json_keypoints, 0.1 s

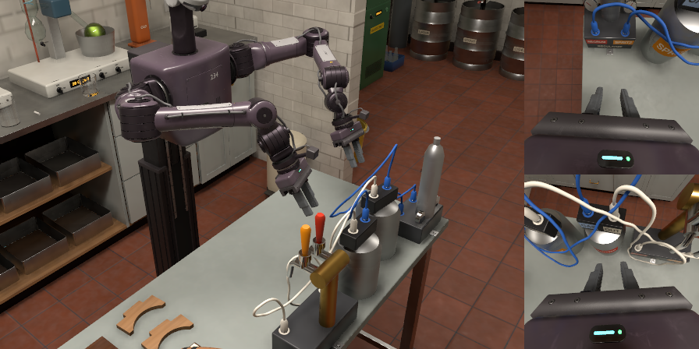R 623 -133 240, 48 13 -87, 26 -97 0, 32. L 536 268 160, 48 -4 -88, -9 -100 0, 32. Base. Camera 1248 -1088 1041, -54 66 -52, 78 63 -2
{"right": {"points": [565.7, -148.3, 343.9, 616.3, -107.6, 239.7, 629.9, -158.2, 239.7]}, "left": {"points": [479.1, 273.3, 265.2, 534.0, 242.0, 159.9, 538.4, 293.9, 159.7]}, "base": [0.0, 0.0, 0.000]}

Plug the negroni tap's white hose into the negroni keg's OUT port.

{"right": {"points": [564.8, -149.5, 344.2, 613.8, -110.2, 238.7, 626.9, -160.9, 238.8]}, "left": {"points": [479.3, 273.1, 265.2, 534.2, 242.0, 159.8, 538.6, 293.8, 159.7]}}
